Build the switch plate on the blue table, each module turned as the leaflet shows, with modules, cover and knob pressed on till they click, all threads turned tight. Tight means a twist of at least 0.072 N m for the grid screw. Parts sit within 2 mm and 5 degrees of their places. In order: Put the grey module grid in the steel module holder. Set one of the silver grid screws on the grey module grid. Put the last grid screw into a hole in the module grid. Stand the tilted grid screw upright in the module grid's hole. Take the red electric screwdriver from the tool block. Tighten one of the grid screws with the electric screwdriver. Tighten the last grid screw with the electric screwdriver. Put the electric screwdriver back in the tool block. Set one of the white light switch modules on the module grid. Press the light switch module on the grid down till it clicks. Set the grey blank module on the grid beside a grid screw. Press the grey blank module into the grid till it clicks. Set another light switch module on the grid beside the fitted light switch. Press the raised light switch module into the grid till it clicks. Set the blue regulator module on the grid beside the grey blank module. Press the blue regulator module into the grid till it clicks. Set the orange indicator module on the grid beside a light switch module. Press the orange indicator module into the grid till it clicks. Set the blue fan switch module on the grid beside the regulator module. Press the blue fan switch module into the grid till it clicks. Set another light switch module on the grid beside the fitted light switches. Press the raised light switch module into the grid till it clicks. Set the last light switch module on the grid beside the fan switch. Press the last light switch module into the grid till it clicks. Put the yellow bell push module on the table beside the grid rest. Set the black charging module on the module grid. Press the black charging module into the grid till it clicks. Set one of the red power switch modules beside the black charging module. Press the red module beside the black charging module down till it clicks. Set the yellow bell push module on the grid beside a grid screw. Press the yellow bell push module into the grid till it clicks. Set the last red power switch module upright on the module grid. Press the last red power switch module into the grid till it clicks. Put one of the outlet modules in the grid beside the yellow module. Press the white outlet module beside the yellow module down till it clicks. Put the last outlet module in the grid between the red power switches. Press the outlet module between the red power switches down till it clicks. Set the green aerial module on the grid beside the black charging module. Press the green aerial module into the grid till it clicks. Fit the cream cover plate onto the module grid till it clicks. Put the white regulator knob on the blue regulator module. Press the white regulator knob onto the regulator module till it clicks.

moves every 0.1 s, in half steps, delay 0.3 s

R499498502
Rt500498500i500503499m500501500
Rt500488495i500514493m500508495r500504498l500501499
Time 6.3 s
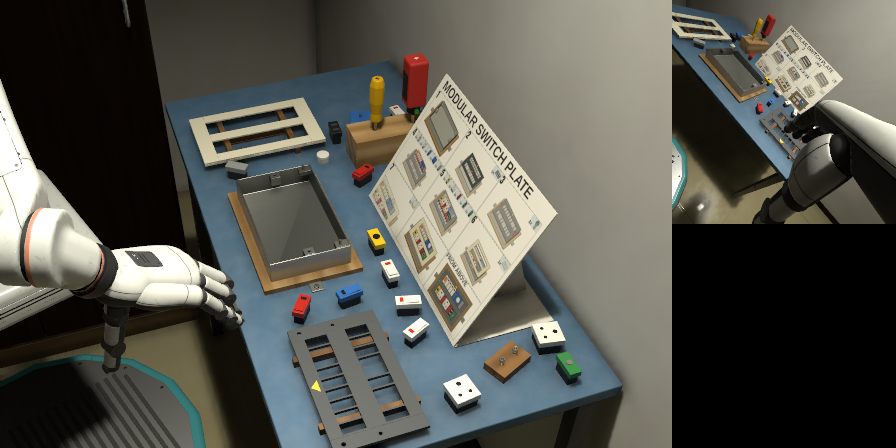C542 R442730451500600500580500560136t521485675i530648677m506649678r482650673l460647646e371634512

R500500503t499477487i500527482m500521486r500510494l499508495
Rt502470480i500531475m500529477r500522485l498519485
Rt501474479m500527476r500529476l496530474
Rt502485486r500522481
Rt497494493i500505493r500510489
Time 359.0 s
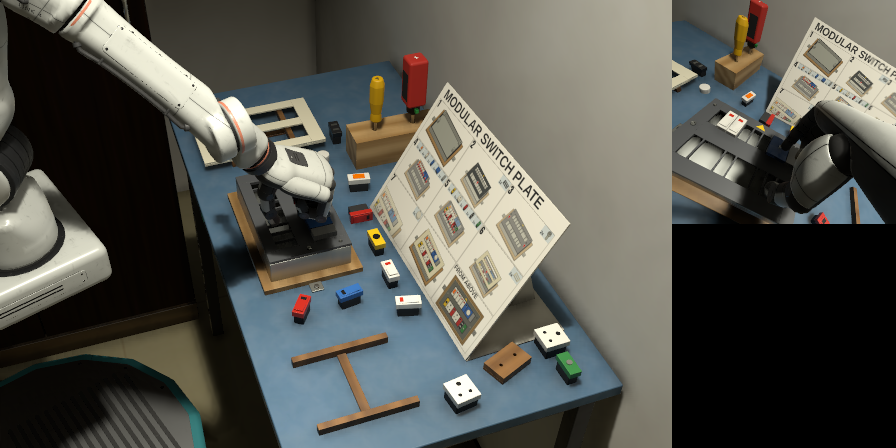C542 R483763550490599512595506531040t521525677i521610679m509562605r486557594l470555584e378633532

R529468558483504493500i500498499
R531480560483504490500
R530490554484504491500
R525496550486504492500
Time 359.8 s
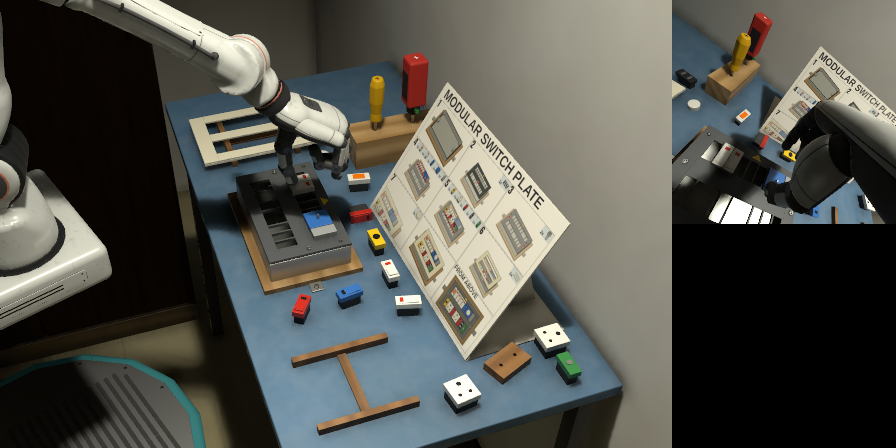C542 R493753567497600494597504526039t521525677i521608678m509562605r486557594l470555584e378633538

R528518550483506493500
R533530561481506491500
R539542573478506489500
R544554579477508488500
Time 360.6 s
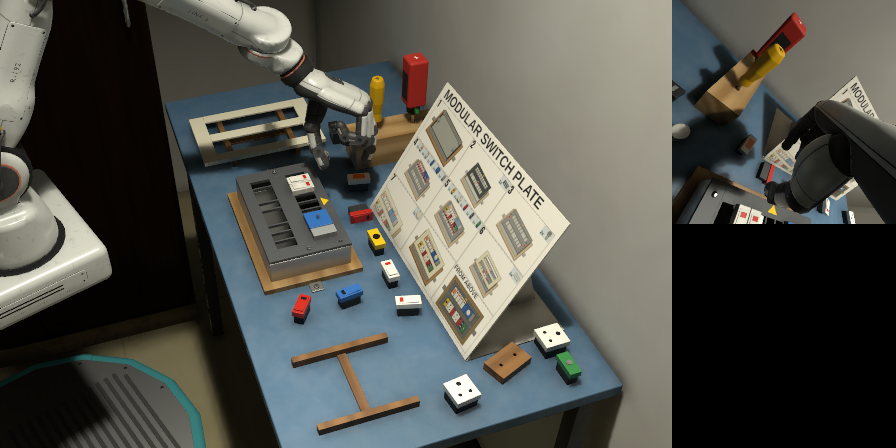C542 R508765592506594468599499516039t521525677i521608678m509562605r486557594l470555584e402646560

R500516500
hold
R498500496501500498500
hold
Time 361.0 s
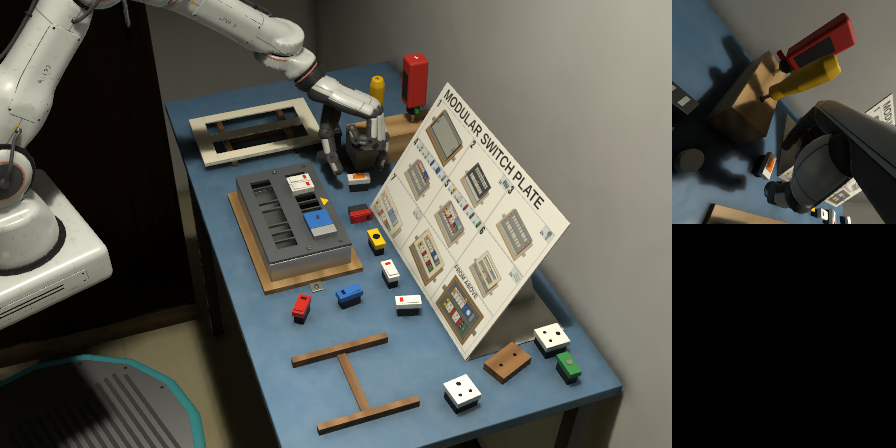C542 R512776599508591460599497513039t521525677i521608678m509562605r486557594l470555584e408653567

hold
R500510497t500505500i500496500
R500524497
R500526497t500505500i500495500
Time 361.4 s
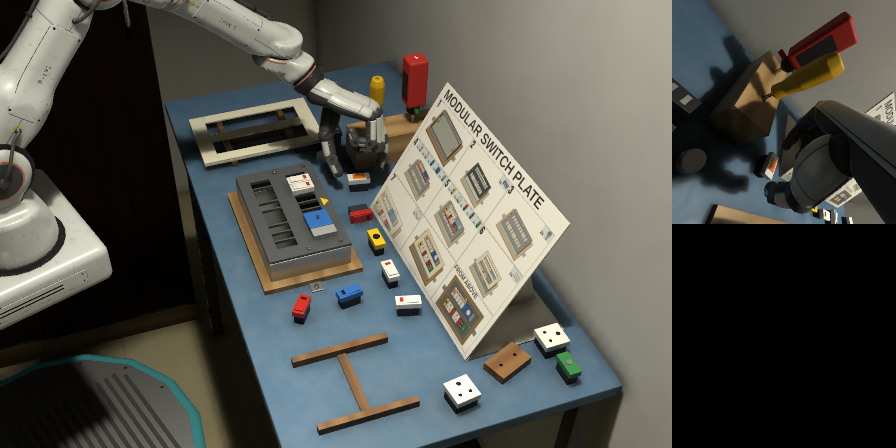C542 R512776599509591461599496513039t521525677i521608678m509562605r486557594l470555584e408653567

R498518499t500504500i500496500
R498508499t500504500i500496500
Rt500504500i500496500
Rt500504500i500496500
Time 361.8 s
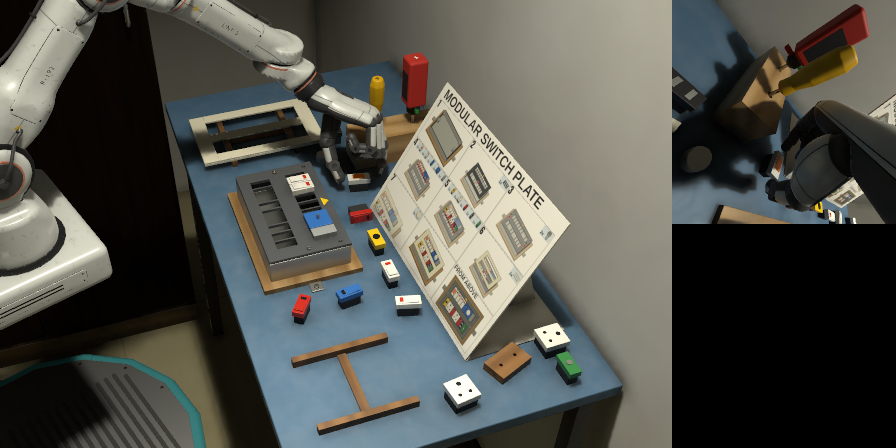C542 R513780599509591460599496513032t521530677i521604678m509562605r486557594l470555584e410655568

Rt500504500i500496500
Rt500504500i500496500
R498494499t500499500i499500500
R497478498t501508498i501491498m500500499r500500498l500501499
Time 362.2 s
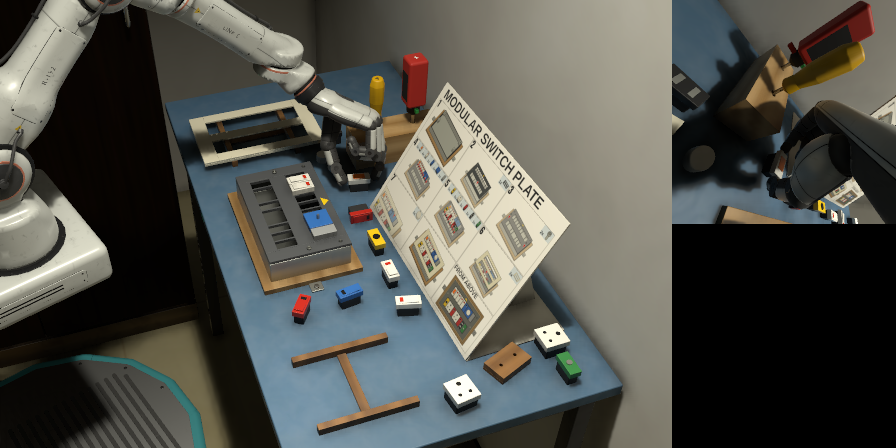C542 R512781599509591460599496513025t521534677i521600678m509562605r486557594l470555584e410655569

R490454497500498500500t501517496i502482496m500500495r500500496l500500497
R469426492500494500500t502525493i503476493r500500496l501500496
R445404484500490500500i503477494m500500495r500500496l501501496
R420404477500488500500t502525494i503477494m500500496r500500496l501501496
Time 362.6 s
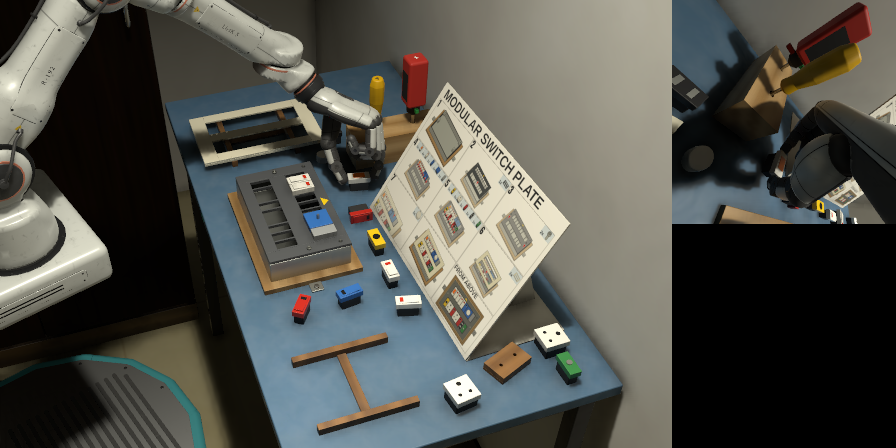C542 R512778599509591460599496514023t521536676i521598678m509562604r486557593l470556584e407653567

R404422472499486502500t502524494m500500496r500501496l501501496
R395458471498482503500m500500496r500501496
R395492471499482504500m500500496r500501496l500501497
R426522479499490504500m500500496r500501496l500501497
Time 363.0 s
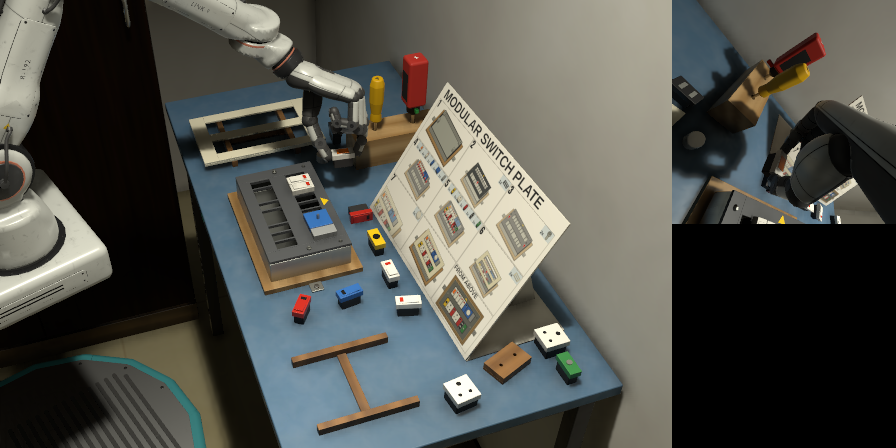C542 R499759595514591462597494522021t521537676i521597678m509562598r486557587l470556579e389639555

R465534490499496504500m500500496r499501496l500501497
R491526496
R497510498m500501497r499502498l500501498
hold
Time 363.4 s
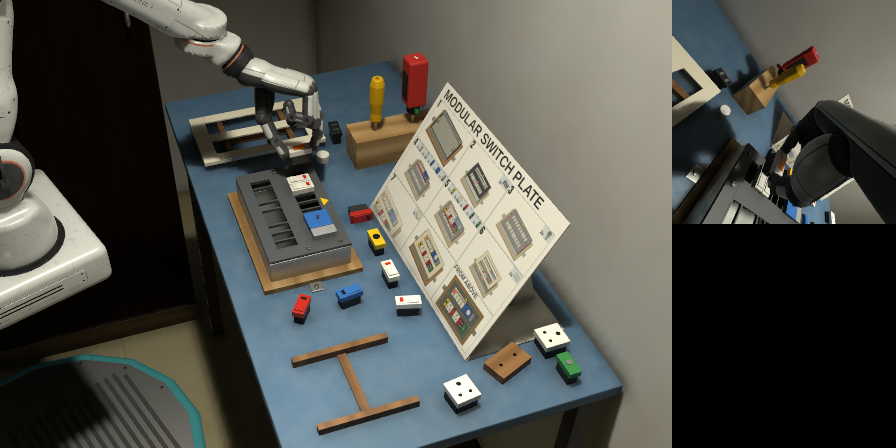C542 R481759591518591463594495532021t521537676i521597678m509562593r486558582l470558575e379634548

hold
R500508497502500501500
R500518497503498502500
R500522497
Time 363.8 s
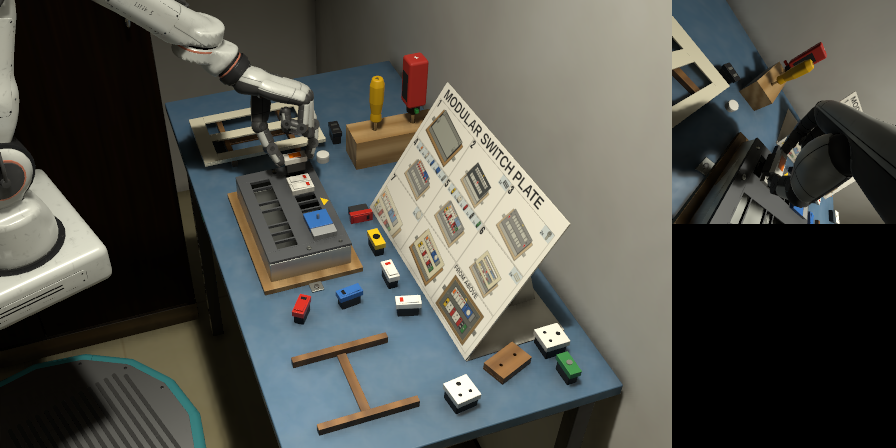C542 R480761590516591463595496532022t521537676i521597678m509563589r486560580l469559572e379634549

R498520499
R498520499
R498520499
R498516499
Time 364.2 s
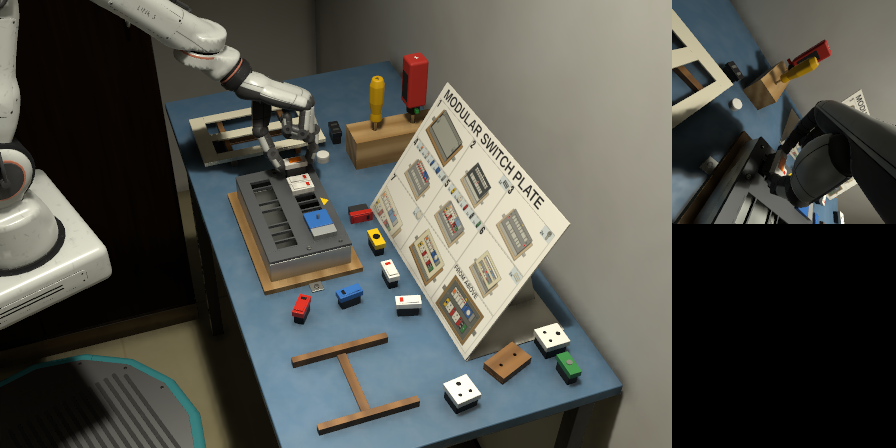C542 R480765590515592464594497533022t521537676i521597678m509563589r486560580l469559572e381635550

R498514499
hold
hold
hold
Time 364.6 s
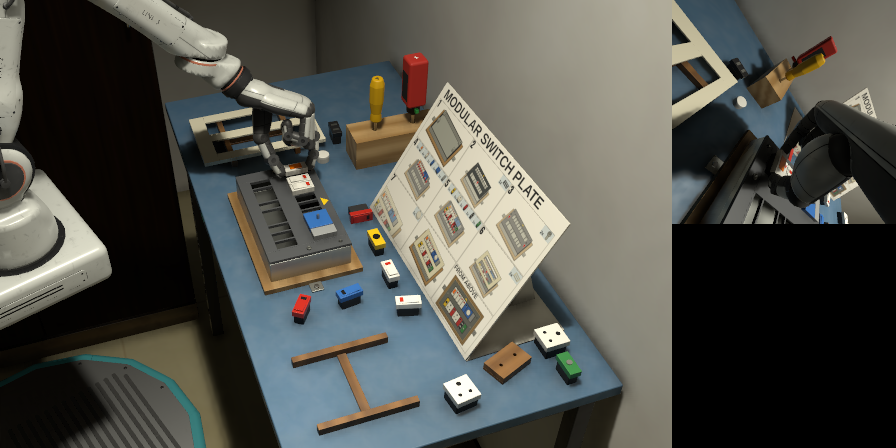C542 R480769590516592464594497533022t521537676i521597678m509563589r486560580l469559572e383636552

Rt501512497i502488497
Rt500499500i500499500
R498498499i500501500
R498494499t500499500i500501500
R498482496t500499500i500502500
R496470495502500501500t500498500i500502500
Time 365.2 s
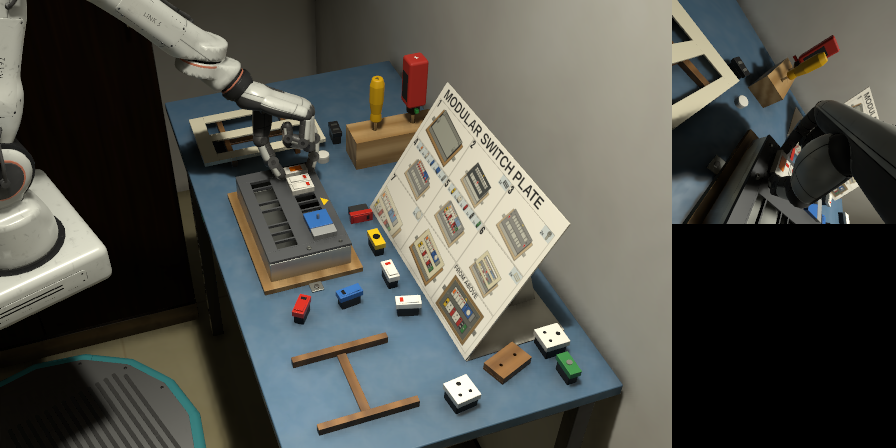C542 R480769590516592464594497533024t520535676i521599678m509563589r486560580l469559572e383636552

R486470492505502506500t500490500i500509500m500499506r500500504l500500503
R475478487511504513500t501490500i501508500m500499508r500498505l500498505
R465486480519504519500m499501510r501496507l501497509
R459492478521506522500m499500509r500498508
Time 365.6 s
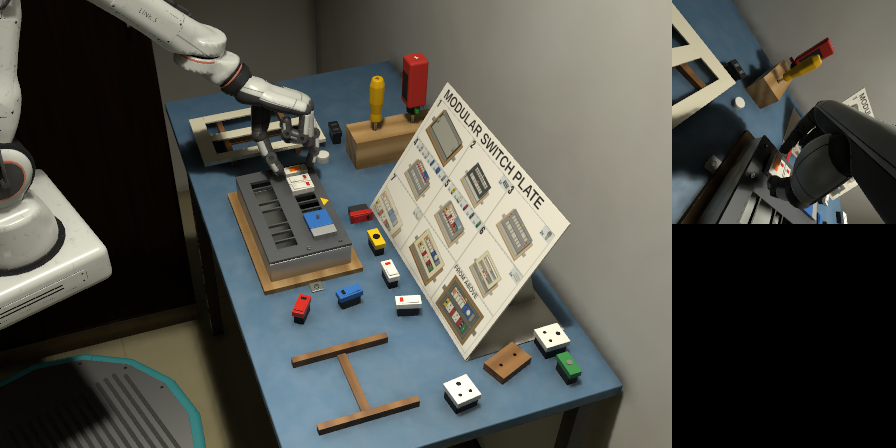C542 R479765590514593466595498533029t520532676i521603678m510563590r486560581l469559573e380634549

R470506483515504516500m500500508l500500504
R487518493507502507500m500499505r500501505l500500503
R495526496r500500503
R496528499r500500503
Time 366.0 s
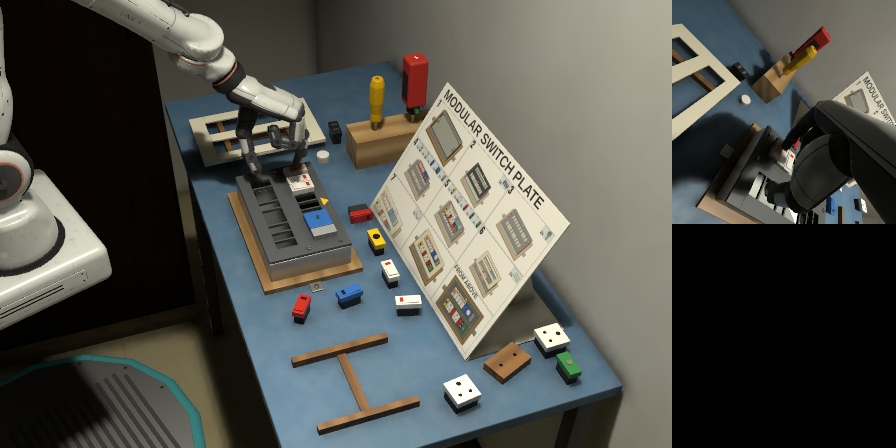C542 R471764587501597478595506530039t522525676i522608678m509562603r486557590l469556582e374632542

R495526496l501500501
R497516498
Ri501501501m500500501
hold
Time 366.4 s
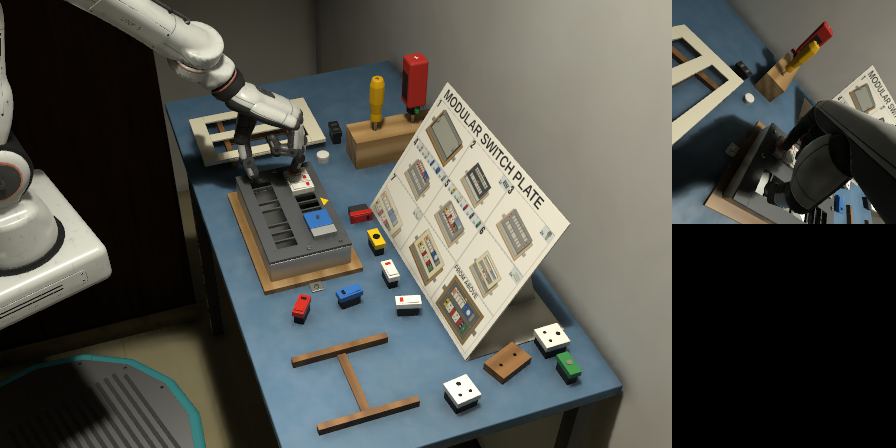C542 R471766587501598479595505529039t522525676i521607677m509562605r486557594l469556584e375633543

R495512496
R495500496i501502501
R497486498
R500470497i501501501
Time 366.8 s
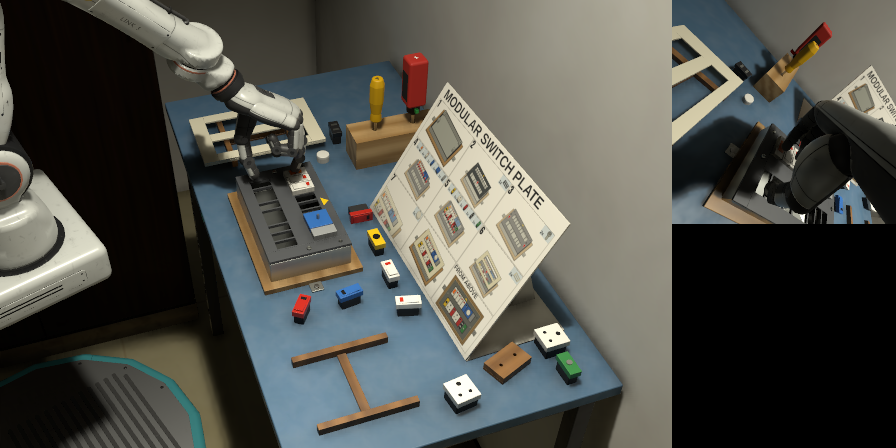C542 R471766587501598479595505529039t522525676i521607678m509561605r486557594l470556584e375633543

R503456492i500499500
R516448465504498501500
R530444435507498500500
R538456417507498500500
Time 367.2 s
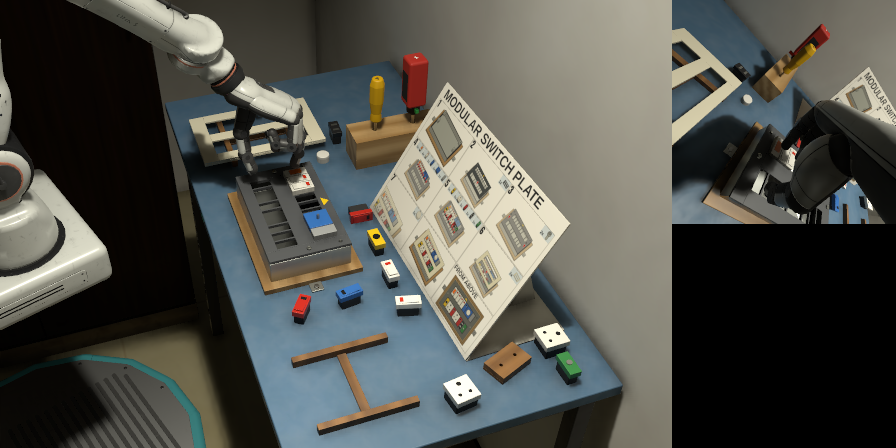C542 R471761586500598478595507529040t522525676i522609679m509562606r486557594l470556584e372632541

R542474415508496499500
R541486416508496499500
R538492421506496499500
R536496427504496498500
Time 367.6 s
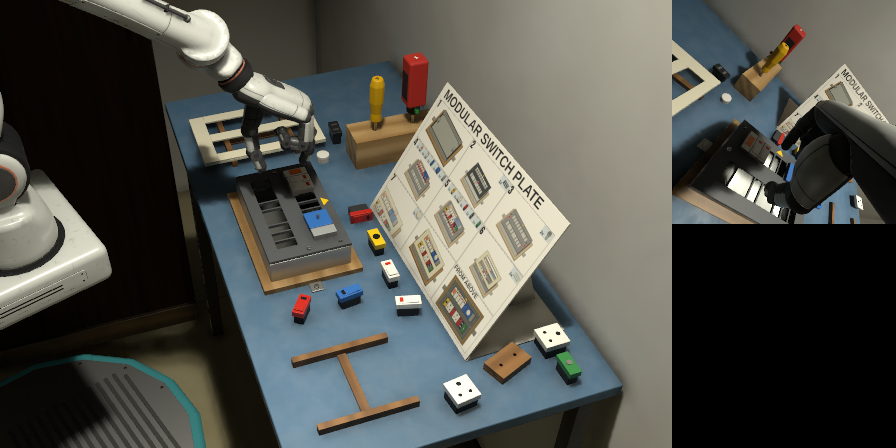C542 R479752571500599484595505532039t521525676i522608678m509562606r486557594l470556584e366631535

R535502429505496496500
R535508429507498497500
R535512429506498499500
R537518425506496499500
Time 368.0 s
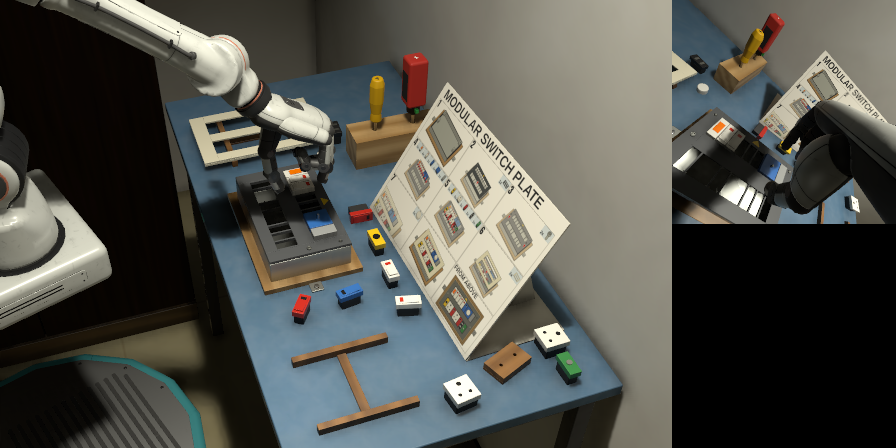C542 R487751555502599490594502535039t521525676i522608678m509562606r486557594l470556584e370631534

R540524421507496497500
R541534416507496497500
R544544409507496497500
R541560413507496497500
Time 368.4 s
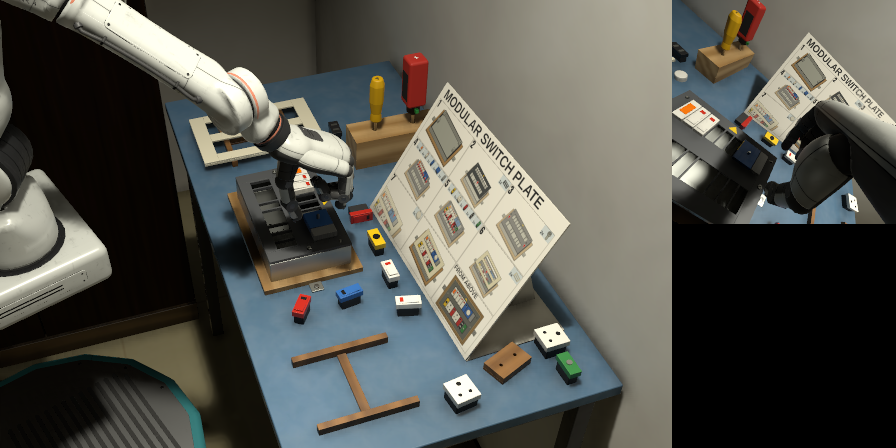C542 R495755539502600496593500537039t521525676i522608678m509562606r486557594l470556584e380633531

R536574427507496497500
R522570452
R508554479
R500530497500500497500
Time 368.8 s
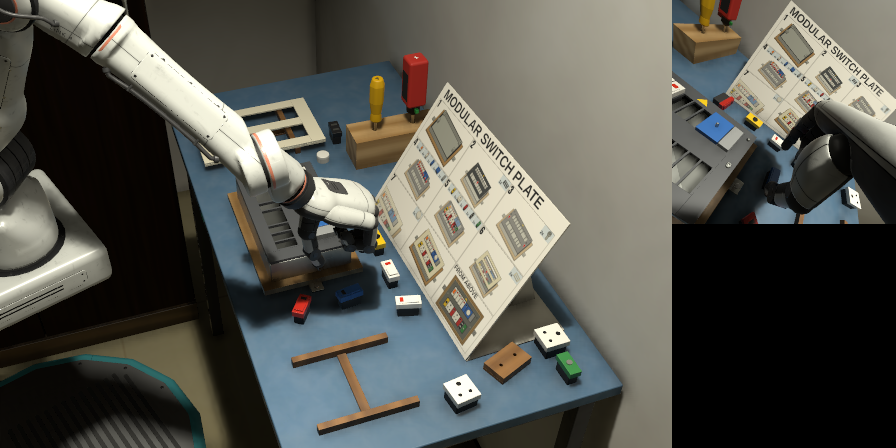C542 R505768521502600502591497540039t521525676i522608678m509562606r486557594l470556584e397640523

R498510503
hold
R499498502498500499500
Ri500499500
